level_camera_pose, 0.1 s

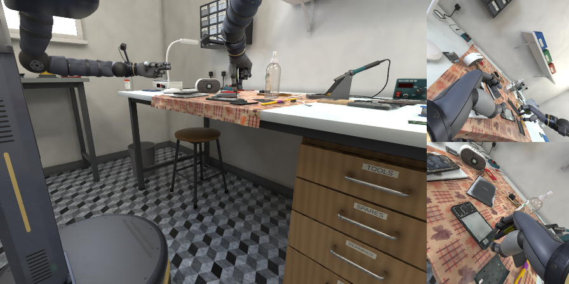R 88 39 865, 3 99 14, 35 -14 93, 22, tips 15 28 125, 24 65 125, 7 65 126, -10 40 66, -22 40 59. L -229 -49 1072, 85 0 -53, -53 0 -85, 35, tips 15 -22 124, 24 -72 125, 6 -72 125, -10 -40 66, -22 -39 59. Base. Camera 856, 0 29 96, 100 0 0
R522510466503599514535486593022t500500500i500500500m500500500r500500500l500500500 L443488518585500447447500415035t500500500i500500500m500500500r500500500l500500500 B500500500

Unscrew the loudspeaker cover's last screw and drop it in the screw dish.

R522512466508599511565486575023l501500499 Ll500500499
